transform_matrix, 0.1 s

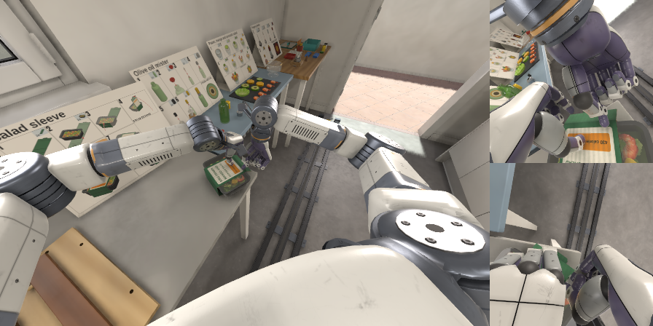R 464 -178 847, -14 67 -73, 16 -71 -68, 0, tips 21 44 80, 18 44 123, 6 44 74, -10 40 66, -22 39 59. L 516 -163 855, 4 -5 -100, -60 80 -6, 24, tips 14 -19 124, 16 -73 126, 7 -43 74, -10 -40 66, -21 -39 59. Base. Camera 120 -31 1305, 60 -26 -76, -40 -92 0
right matrix: 0.977 0.158 -0.144 0.464 0.214 -0.714 0.666 -0.178 0.002 -0.682 -0.732 0.847; gripper: 0.000; thumb: 0.021 0.044 0.080; index: 0.018 0.044 0.123; middle: 0.006 0.044 0.074; ring: -0.010 0.040 0.066; little: -0.022 0.039 0.059
left matrix: -0.798 -0.601 0.040 0.516 -0.603 0.796 -0.050 -0.163 -0.002 -0.064 -0.998 0.855; gripper: 0.024; thumb: 0.014 -0.019 0.124; index: 0.016 -0.073 0.126; middle: 0.007 -0.043 0.074; ring: -0.010 -0.040 0.066; little: -0.021 -0.039 0.059
base: 0.000 0.000 0.000

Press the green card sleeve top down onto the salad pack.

right matrix: 0.977 0.157 -0.145 0.464 0.214 -0.715 0.666 -0.177 0.001 -0.682 -0.732 0.845; index: 0.017 0.050 0.125; middle: 0.006 0.044 0.075
left matrix: -0.794 -0.606 0.042 0.517 -0.607 0.793 -0.055 -0.163 0.000 -0.069 -0.998 0.859; gripper: 0.025; thumb: 0.017 -0.019 0.125
